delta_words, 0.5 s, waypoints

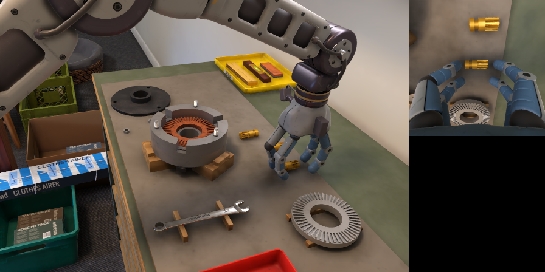R 203 447 567, -1 100 0, 93 0 36, 57, tips 19 -35 147, 18 38 147, -18 32 147, -18 -32 146. Base. Camera 483, 2 56 83, 100 -4 0

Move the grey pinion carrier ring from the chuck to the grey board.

R left 40 up 80 away 10 ccw 6 open 33t500481500i500517500m500522500r500478500 B500500500
